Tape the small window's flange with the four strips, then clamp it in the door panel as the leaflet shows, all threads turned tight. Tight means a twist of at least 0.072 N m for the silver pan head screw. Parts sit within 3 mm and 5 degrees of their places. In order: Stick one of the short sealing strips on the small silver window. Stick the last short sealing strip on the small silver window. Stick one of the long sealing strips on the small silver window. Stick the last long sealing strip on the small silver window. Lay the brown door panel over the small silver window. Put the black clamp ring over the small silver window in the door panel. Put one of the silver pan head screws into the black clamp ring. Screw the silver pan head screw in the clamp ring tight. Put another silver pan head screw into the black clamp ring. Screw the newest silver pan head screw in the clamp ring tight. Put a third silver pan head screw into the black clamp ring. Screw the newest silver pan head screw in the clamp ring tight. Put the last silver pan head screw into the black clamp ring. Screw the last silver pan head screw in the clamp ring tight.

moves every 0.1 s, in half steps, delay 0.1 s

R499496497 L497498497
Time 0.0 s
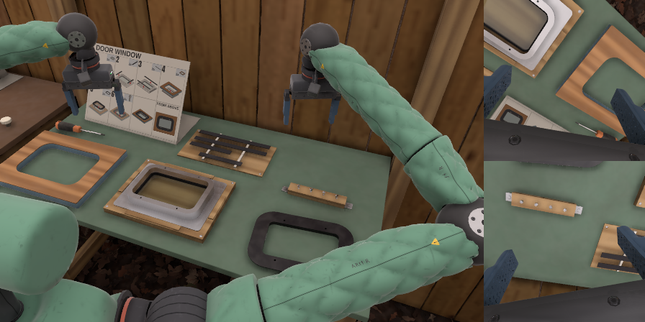C540 R544644465500600500400500494110e600629359 L404641469500600500400500495110e287603424

B499496494
R497496497 B497486479
B494475463
B491468453
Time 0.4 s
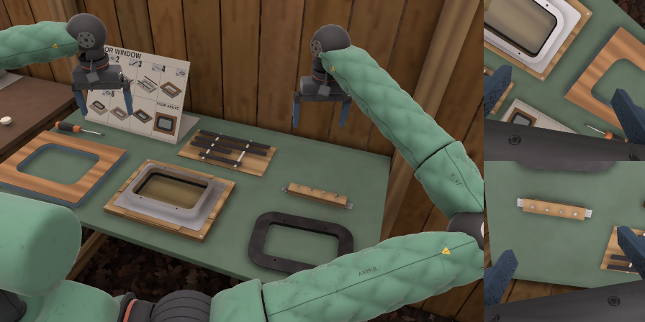C540 R553643458501600500400501499110e604629353 L414641469500600500400500499110e294603427

B490465450
B492470456
B495480470
L478500506
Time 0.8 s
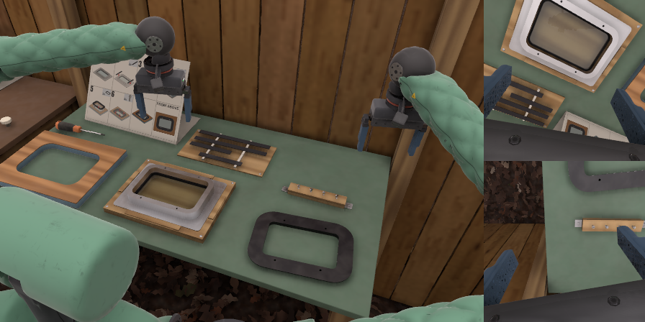C540 R589645433499600500401499512110e622630323 L453641463499600500401499513110e325603439

hold
hold
hold
hold
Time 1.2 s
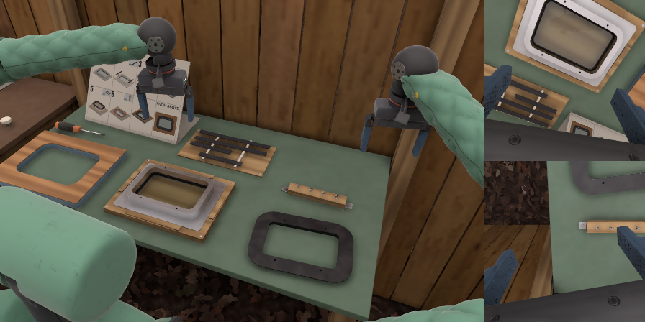C540 R588643433501600500401501513110e624628318 L451641464500600500401500514110e329604441

hold
hold
hold
hold
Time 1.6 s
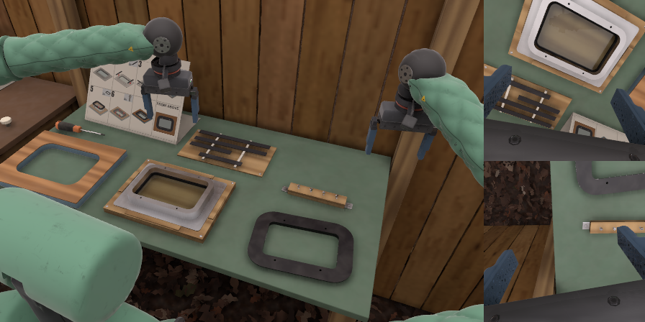C540 R590644432500600500401500514110e625629317 L454641463500600500401500514110e330603441

hold
L510506508500492500460
L517518522500482500460
L527534541500470500460
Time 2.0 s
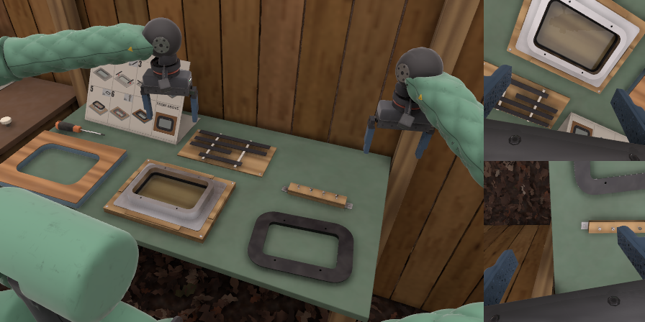C540 R590644432500600500401500513110e625629318 L455642465500600500400500509110e331604441

L533546556500458500500
L539552563500454500460e557512525
L542554566503452499460e561512524
L546556568503448499460e567516527
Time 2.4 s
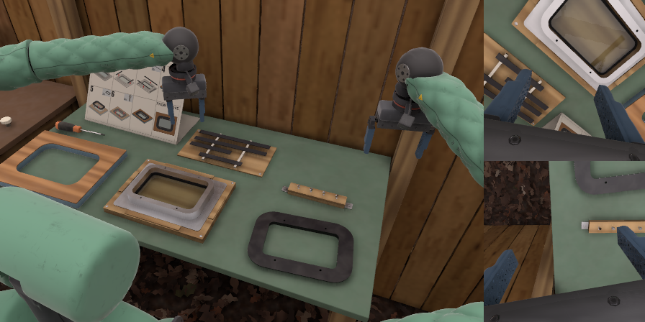C540 R589644432500600500401500513110e625629318 L463653477499600499402499479060e339606445

L546556568503448499476e571522528
L545556570503450499500e571524526
L543556569501450498500e574526525
L542554566501450498500
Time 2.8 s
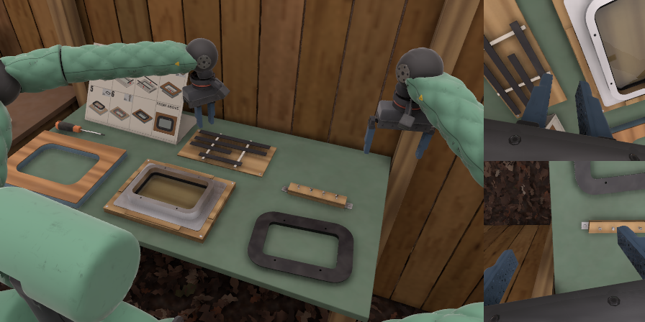C540 R590644432500600500401500513110e625629317 L473666493500600500418499443025e352608450

L544556567503450499500
L541558564502454501500
L539566559502456501500
L535576553503460499500
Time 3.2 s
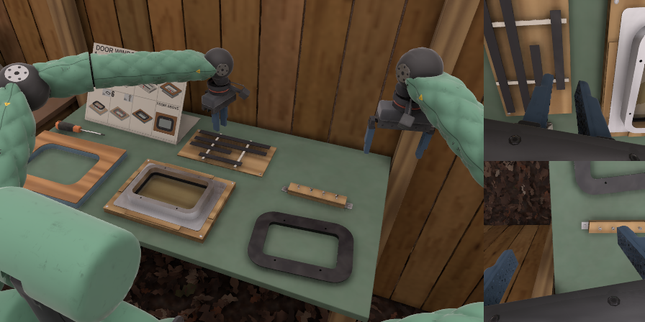C540 R590644432500600500401500513110e625629317 L483679508499600499443499418025e366614454

L528582543503468499500e561552520
L520584532501476498500e551552518
L512578520501484498500e539550516
L506568511503490499500
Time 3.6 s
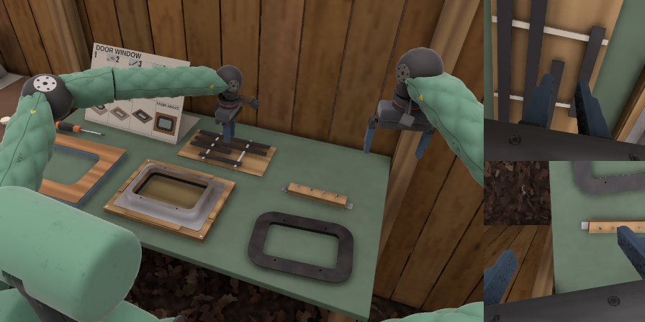C540 R590644432500600500401500513110e625629318 L489698517500600499463499407025e376623458

L500554504
L498536499
L499522497
L498506499
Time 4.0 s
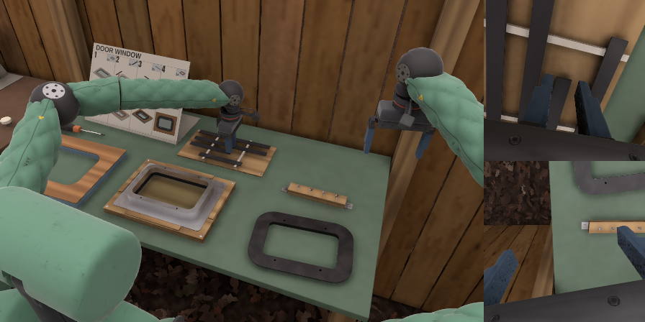C540 R589644432500600500401500513110e625629317 L490709518500600500466500406025e378629460

hold
hold
L499496497
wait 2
L497496497
L497494497
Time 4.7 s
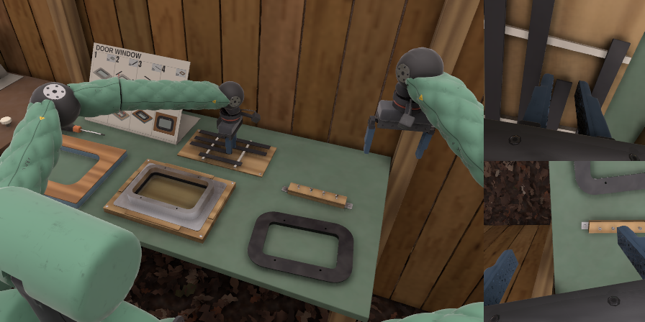C540 R590644432500600500401500513110e625629317 L490710518500600500466500406025e378630460

hold
hold
hold
L496506499500502500500
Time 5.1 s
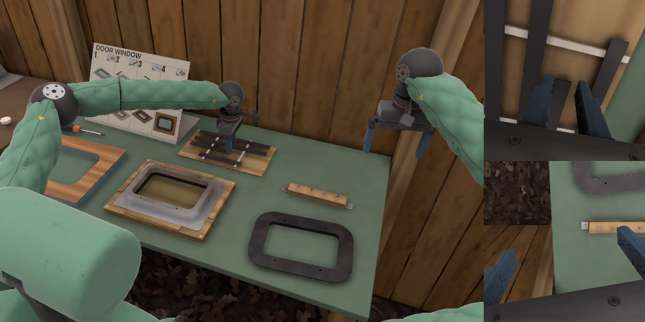C540 R589644432500600500401500513110e625629317 L490709518500600500466500406025e378630460

L496514499498504499500
L496516499
L496512499
hold
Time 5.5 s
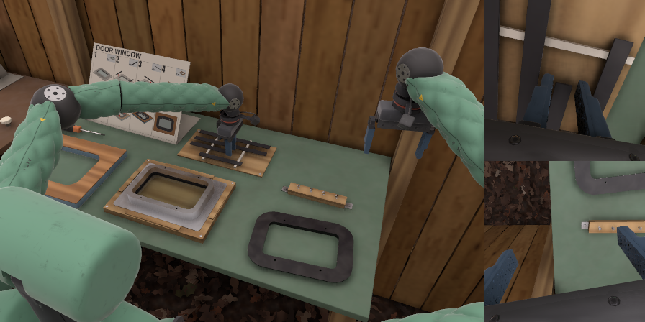C540 R589644432500600500401500513110e625629317 L490712518500600499464500407025e378631461

hold
L499496497502500501475
hold
hold
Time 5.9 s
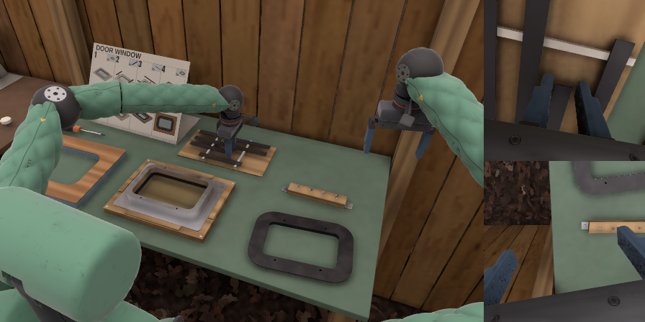C540 R589644432500600500401500513110e625629317 L490713517500600500464500407024e378632461

L496498499
hold
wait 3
L498478499
L494456498498498499500
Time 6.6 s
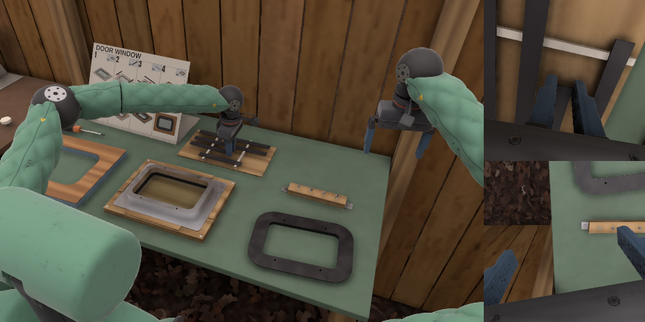C540 R590644432500600500401500513110e625629317 L490713518500600500464500407018e378632461

L476434490500486500500
L452428481500470500500e468458487
L422444473500452500500
L403476468500440500500
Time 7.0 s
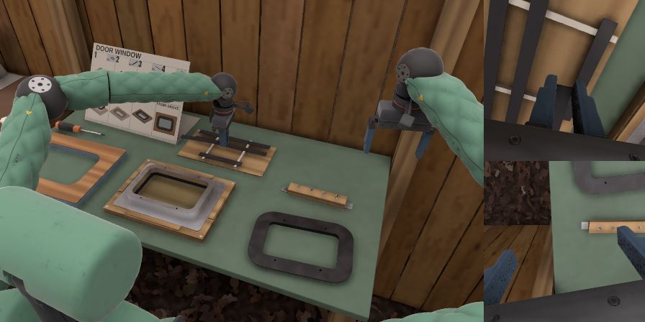C540 R589644432500600500401500513110e625629318 L483700515500600500480500402018e372624458

L393494466498432499500
L393498466498430499500e418474478
L397498465497432501500e424472474
L395496462499432502500e423474471
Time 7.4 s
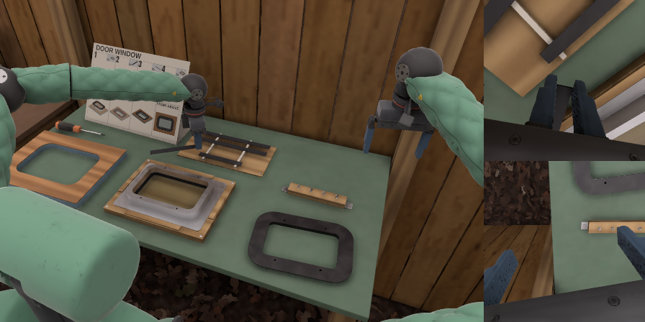C540 R589644432500600500401500513110e625629317 L460699508501600500530500405018e351615453

L395496462499432502500e422478469
L394496464499432502500e425480466
L399498468500436500500e430484465
L405498468500438500500e436486466
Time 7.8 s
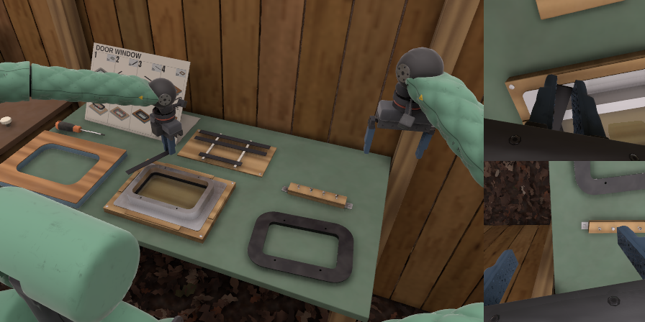C540 R589644432500600500401500513110e625629317 L437698500500600500574500432018e331608444

L419500472497448501500e449490471
L440504478497462501500e467496480
L464510488499476502500
L483514493500488500500
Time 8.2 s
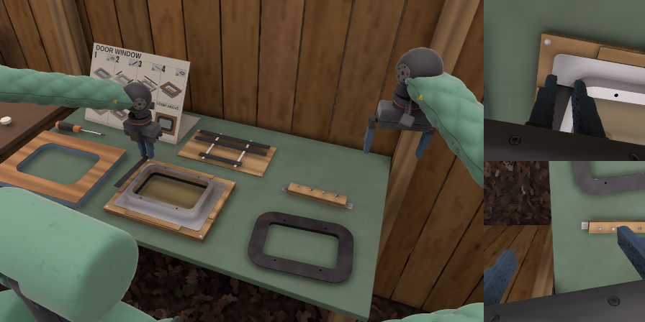C540 R589644432500600500401500513110e625629317 L422700495500600499593500462018e317605436

L494508498
L496502499500500500500
hold
hold
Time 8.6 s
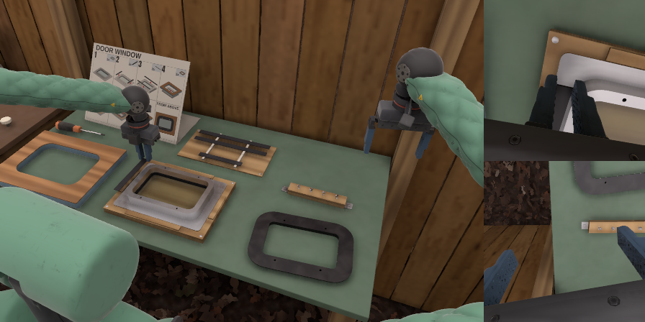C540 R589644432500600500401500513110e625629317 L421702495500600499594500465018e316605435

L498510499
L500526500500498500500e504534521
L501532498e498550527
L501534498500498500500e501544524
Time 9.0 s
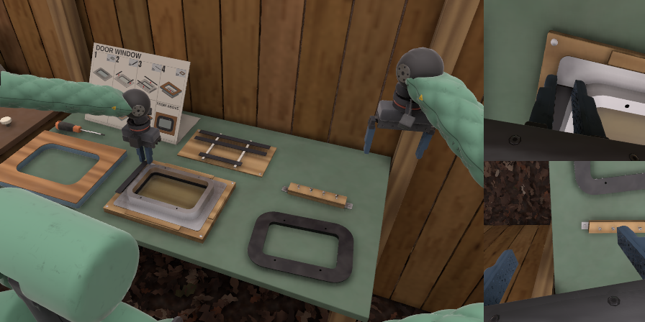C540 R590644432500600500401500513110e625629317 L421705495500600499594500466018e316608437

L501524496
L502512494
L501502496
L499500497
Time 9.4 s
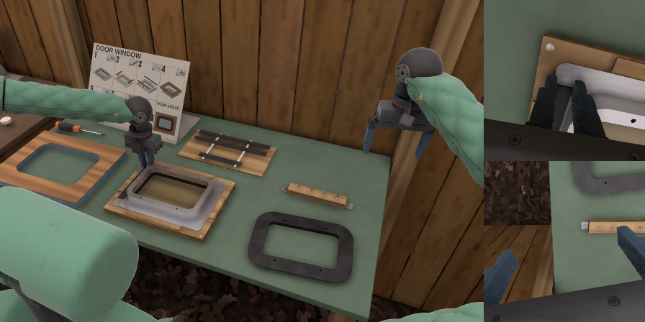C540 R589644432500600500401500513110e625629317 L422710495500600499594500466018e315613439

hold
hold
hold
hold
L499496497500500500510
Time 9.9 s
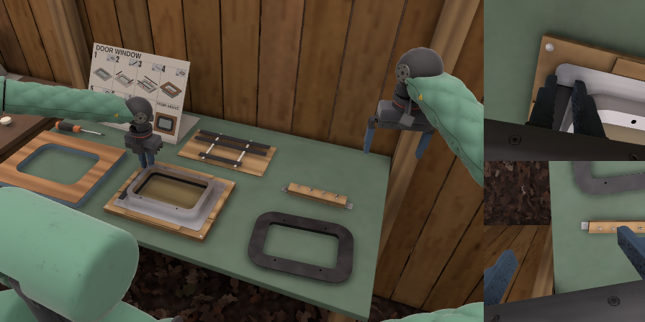C540 R589644432500600500401500513110e625629317 L422711495500600499594500466018e315613439

L499496497500500500505
hold
hold
hold
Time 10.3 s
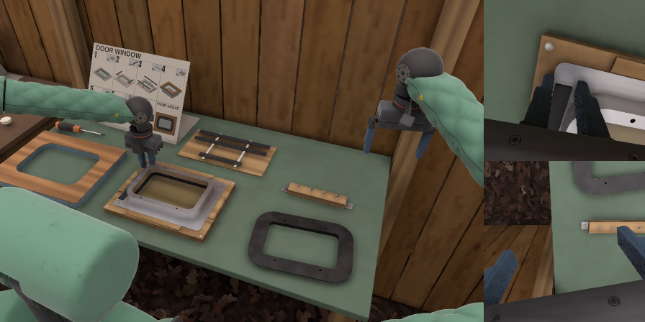C540 R590644432500600500401500513110e625629317 L422710494500600499594500466023e315613439

hold
L496490499
L494476500
L493458501
L493442501
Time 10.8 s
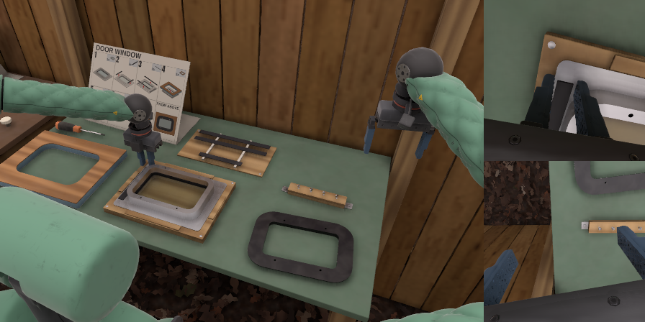C540 R589644432500600500401500513110e625629317 L421707495500600499594500466023e315612439

L508444507500484500504
L534462518500458500500e552474514
L557484529500436500500
L570492535502424501500
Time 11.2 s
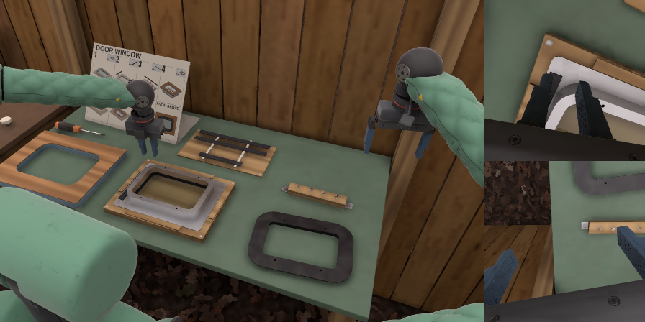C540 R589644432500600500401500513110e625629317 L426698498500600499599500486027e318607438

L574496536502418501500
L570496535502420501500e601484527
L572496535501418498500e606484525
L570496535501420498500e594506529
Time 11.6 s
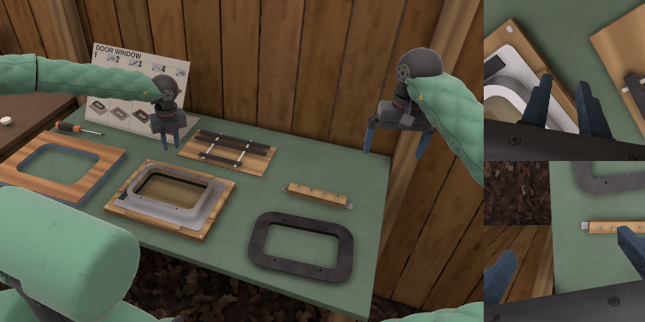C540 R590644432500600500401500513110e625629318 L442698506499600499588501547027e337602443

L569504536502420501500e583530535
L566518535502424501500
L552532527501440498500
L535544516501460498500
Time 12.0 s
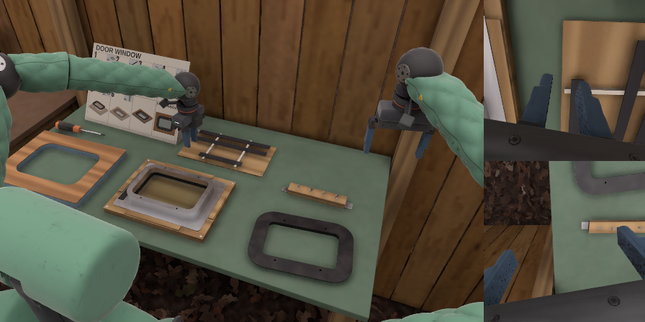C540 R589644432500600500401500513110e625629318 L458701514500600499548501588027e355603448

L515542506502480501500
L504528500e518536520
L498514499501498498500e504534517
L494506498e506526513
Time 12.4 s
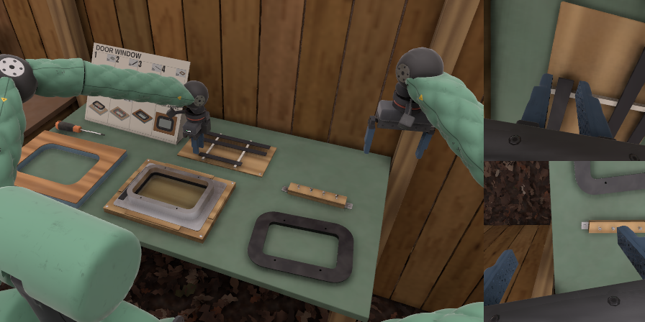C540 R590644432500600500401500513110e625629317 L462709516499600500535500593027e362607451

hold
L499496497
hold
L500502500
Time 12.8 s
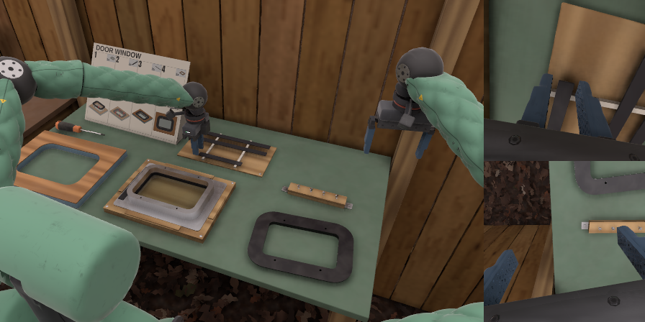C540 R590644432500600500401500513110e625629317 L461709516500600500535500594027e361609451

L501510503
L499514502
L498512499
L498508499
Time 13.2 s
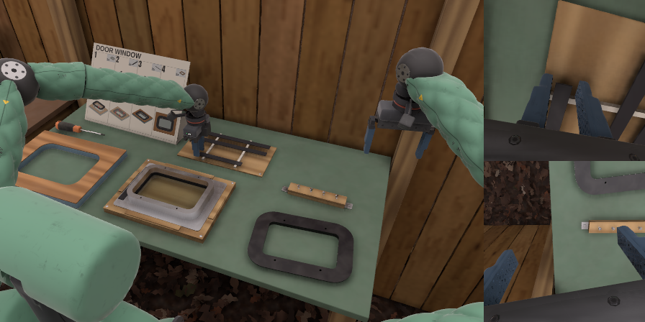C540 R590644432500600500401500513110e625629317 L462712516500600500535500594027e361610452

hold
hold
L497496497502500501473
hold
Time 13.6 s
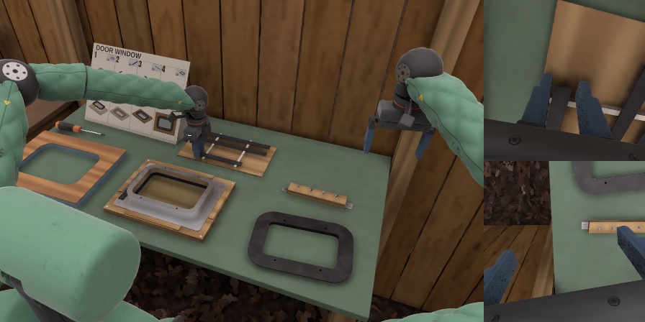C540 R589644432500600500401500513110e625629317 L462713516500600500535500594027e362611452

hold
hold
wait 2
L498482499
L500462496500502500500
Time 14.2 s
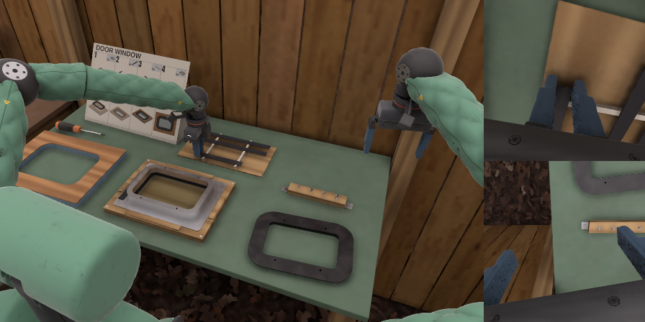C540 R589644432500600500401500513110e625629317 L462713516500600500535500594018e362610452

L504440484500514500500
L513430468500530500500
L522446451500548500500
L530470435500562500500
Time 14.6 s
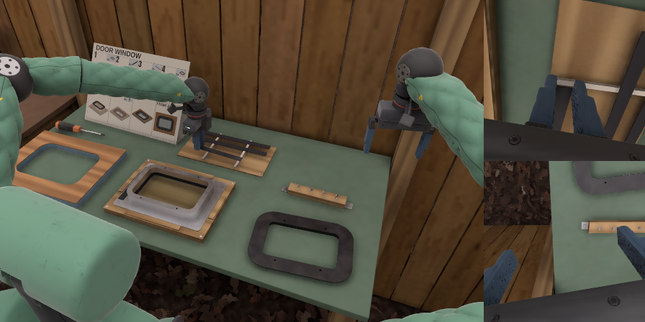C540 R589644432500600500401500513110e625629317 L463702513500600501546500589018e360606450

L533488429498568499500
L533496429498570499500
L533498429500570500500e516514509
L534496425500570500500e518514509
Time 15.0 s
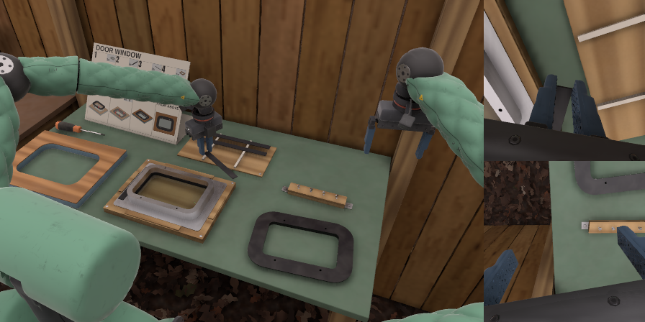C540 R590644432500600500401500513110e625629317 L471699499500600500583500556018e359606450

L534496425500570500500e519518512
L533498427500570500500e521520513
L530498435498564499500e523520512
L529500438498560499500
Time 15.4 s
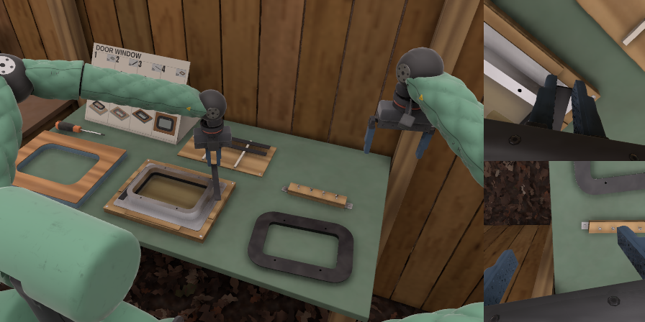C540 R590644432500600500401500513110e625629317 L478698483500600501600500506018e361607451

L522502451500548500500
L516506461500538500500
L510508476500520500500
L503512488501508498500
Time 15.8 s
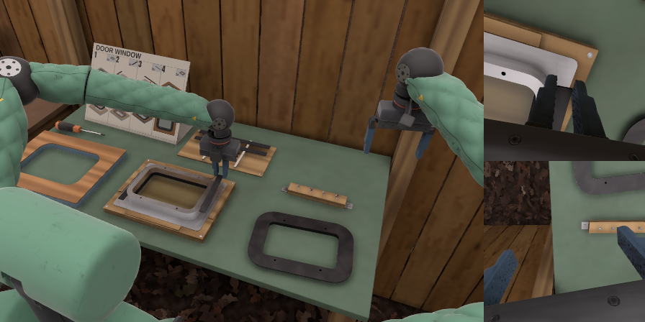C540 R590644432500600500401500513110e625629318 L484699472500600501595501468018e363609452

L499508497
hold
L496496499500500500500
hold
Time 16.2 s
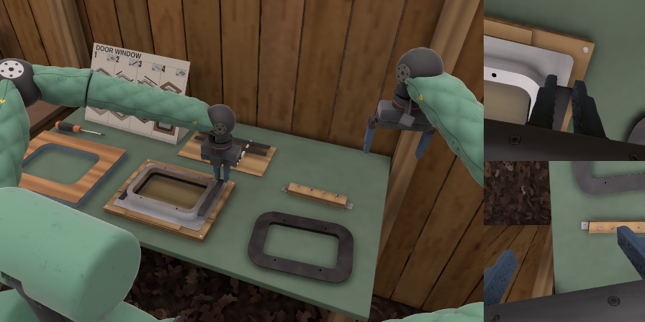C540 R589644432500600500401500513110e625629318 L484702471500600501594500465018e364610452

L498498499
L498510499
L496524499500502500500
L494532500
L494532500
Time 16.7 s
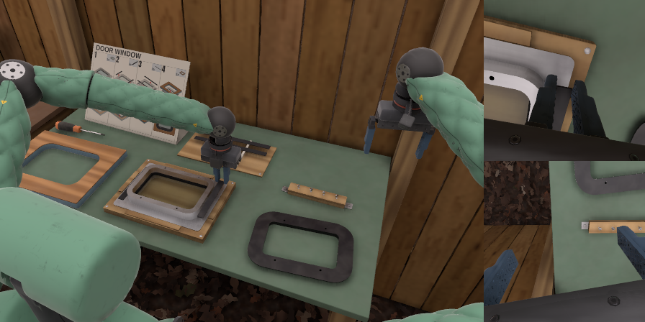C540 R590644432500600500401500513110e625629318 L484704471500600501593500464018e364612453

L494524500
L494512498
L496502499
hold
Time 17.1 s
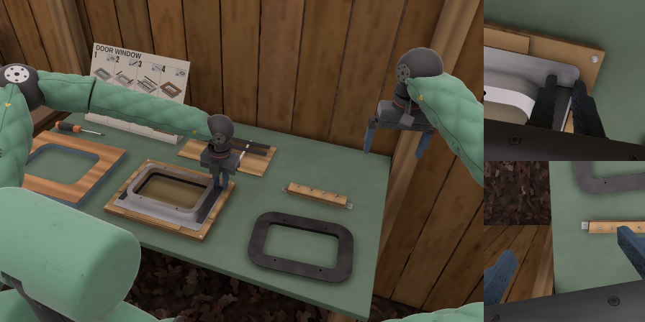C540 R589644432500600500401500513110e625629318 L483710471500600501593500464018e364615454

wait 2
L499498497500500500510
L499498497500500500505
hold
L496496499
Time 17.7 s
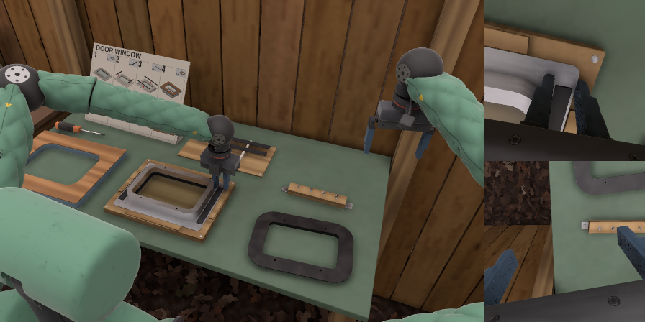C540 R590644432500600500401500513110e625629318 L484711471500600501593500464025e364615454

L498488499
L501474498
L501458496e510486496
L504442495e509480493
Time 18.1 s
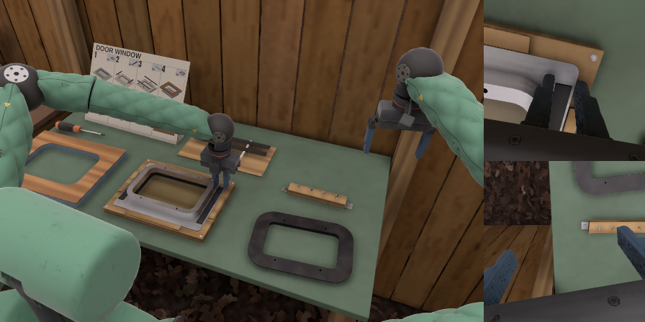C540 R589644432500600500401500513110e625629318 L484708471500600501593500464023e364614454

L514444512500514500504e520496499
L529464542500536500500e536524512
L544484567500554500500e553546523
L554494582500566500500e567556527
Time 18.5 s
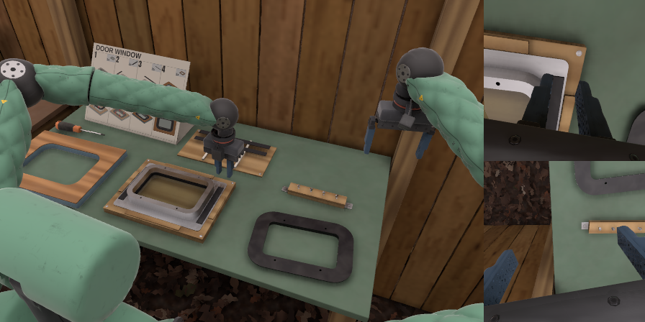C540 R589644432500600500401500513110e625629318 L487698475500600501588500453027e366611453

L555498584500570500500e575558523
L555498582500570500500
L557496583500572500500
L556496585503572499500
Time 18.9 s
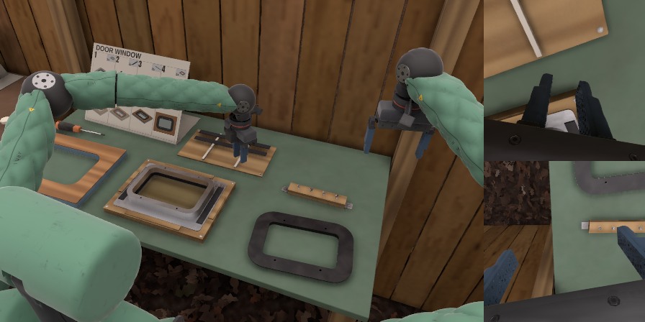C540 R590644432500600500401500513110e625629318 L500698494500600499553500416027e379622458

L556498587503572499500
L556498587503572499500
L555506582501568498500
L548518573503562499500
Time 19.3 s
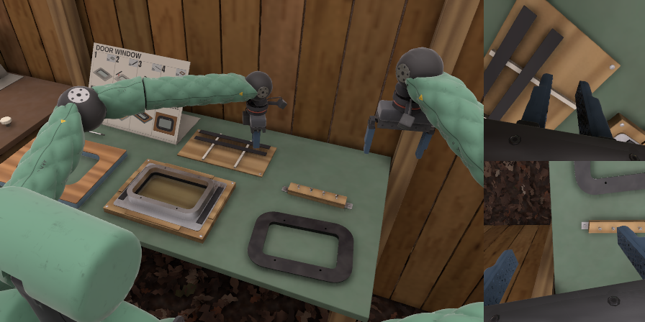C540 R590644432500600500401500513110e625629318 L513698513500600499501499400027e398633459

L534534555503548499500
L520542532503528499500
L507540514503512499500
L501528503503504499500
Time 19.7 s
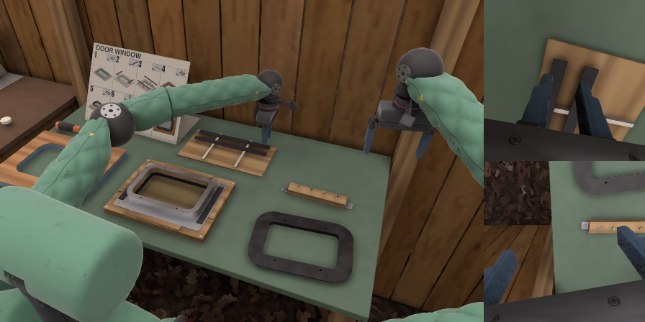C540 R590644432500600500401500513110e624629318 L521705526500600499466499406027e413643457

L498514499
hold
hold
L499498497
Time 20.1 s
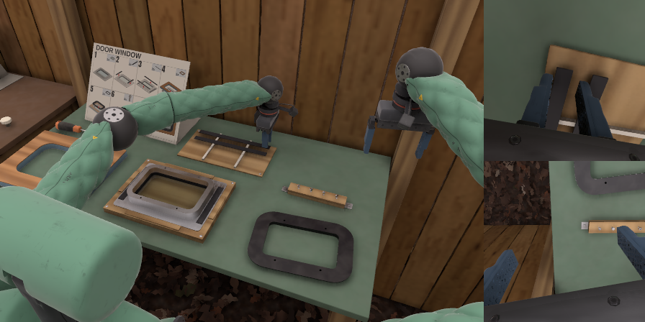C540 R589644432500600500401500513110e625629317 L522709526500600500464500407027e414646458

hold
hold
L498506499
L500514500
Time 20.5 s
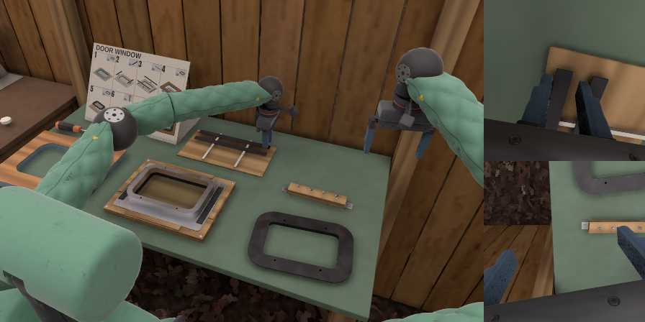C540 R590644432500600500401500513110e625629317 L522709526500600500464500407027e414646458

L500514500
L498510499
hold
hold
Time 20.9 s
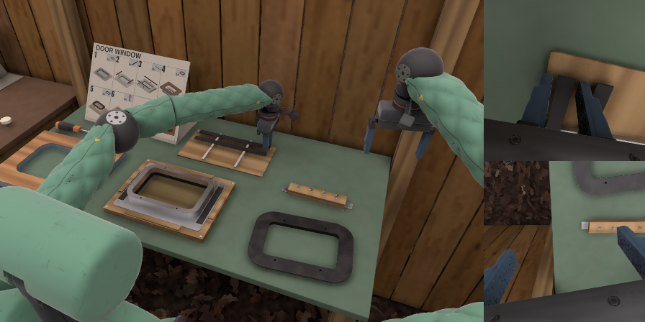C540 R590644432500600500401500513110e625629318 L522713527500600500464500407027e415648458

L496496499500500500473
hold
hold
hold
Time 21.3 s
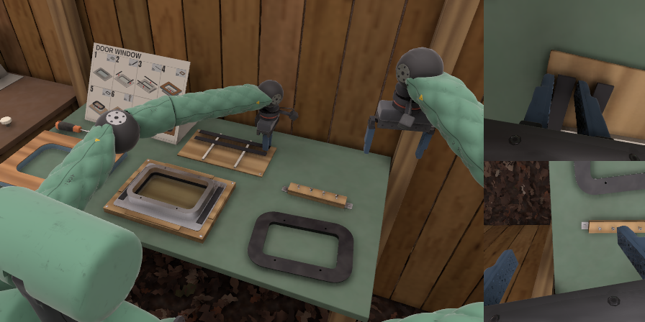C540 R589644432500600500401500513110e625629318 L522713527500600500464500407018e415648458

hold
hold
L497496497
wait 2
L499480497
L495460496
L487438484
